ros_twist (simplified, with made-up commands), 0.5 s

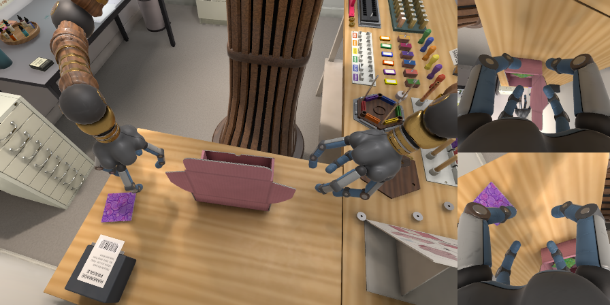R 618 -281 109, -1 1 -100, -44 90 1, 101, tips 0 -60 178, 60 0 178, 0 60 178, -60 0 179. L 540 262 146, 18 -54 -82, 50 77 -40, 75, tips 0 47 179, 48 0 178, 0 -48 179, -47 0 178. Base. Camera 863 107 728, -50 -18 -85, -26 97 -5

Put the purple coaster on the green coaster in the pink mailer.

right_twist: {linear: {x: 0.171, y: -0.098, z: -0.042}, angular: {x: -0.01, y: 0.00, z: -0.46}}
right_gripper: {position: 0.101}
right_thumb: {thumb_x: 0.000, thumb_y: 0.000, thumb_z: 0.000}
right_index: {index_x: 0.000, index_y: 0.000, index_z: 0.000}
right_middle: {middle_x: 0.000, middle_y: 0.000, middle_z: 0.000}
right_ring: {ring_x: 0.000, ring_y: 0.000, ring_z: 0.000}
left_twist: {linear: {x: 0.001, y: 0.000, z: 0.000}, angular: {x: 0.00, y: 0.00, z: 0.00}}
left_gripper: {position: 0.075}
left_thumb: {thumb_x: 0.000, thumb_y: 0.000, thumb_z: 0.000}
left_index: {index_x: 0.000, index_y: 0.000, index_z: 0.000}
left_middle: {middle_x: 0.000, middle_y: 0.000, middle_z: 0.000}
left_ring: {ring_x: 0.000, ring_y: 0.000, ring_z: 0.000}
cmd_vel: {linear: {x: 0.000, y: 0.000}, angular: {z: 0.000}}
